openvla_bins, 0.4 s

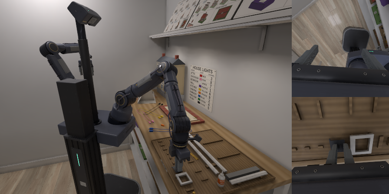R 153 329 740, 3 95 32, 26 30 -92, 15. L -525 -205 1405, 3 95 32, 94 8 -34, 110. Base. Camera 1471, -3 -95 -32

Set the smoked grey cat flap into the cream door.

128 130 129 128 128 128 34 128 128 128 128 128 128 255 128 128 128
